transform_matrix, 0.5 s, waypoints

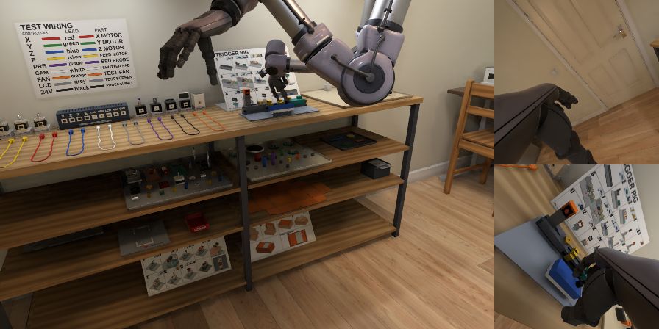R 359 -416 938, -39 -12 -91, 48 -88 -9, 35, tips 15 12 124, 24 81 125, 5 43 74, -11 40 66, -27 38 60. L 473 335 1141, 12 23 -97, -62 -74 -25, 96, tips 15 12 123, 26 -105 124, 5 -106 125, -16 -106 122, -40 -102 103. Base. Camera 217 993 1236, 20 -90 -39, -98 -20 -5
right matrix: 0.789 0.476 -0.389 0.359 0.468 -0.875 -0.123 -0.416 -0.399 -0.085 -0.913 0.938; gripper: 0.035; thumb: 0.015 0.012 0.124; index: 0.024 0.081 0.125; middle: 0.005 0.043 0.074; ring: -0.011 0.040 0.066; little: -0.027 0.038 0.060
left matrix: 0.774 -0.622 0.119 0.473 -0.631 -0.742 0.229 0.335 -0.054 -0.252 -0.966 1.141; gripper: 0.096; thumb: 0.015 0.012 0.123; index: 0.026 -0.105 0.124; middle: 0.005 -0.106 0.125; ring: -0.016 -0.106 0.122; little: -0.040 -0.102 0.103
base: 0.000 0.000 0.000

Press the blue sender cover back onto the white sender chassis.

right matrix: 0.698 0.430 -0.573 0.367 0.400 -0.897 -0.187 -0.459 -0.594 -0.099 -0.798 0.925; gripper: 0.036; index: 0.023 0.081 0.125
left matrix: 0.774 -0.622 0.118 0.472 -0.631 -0.742 0.227 0.334 -0.054 -0.250 -0.967 1.141
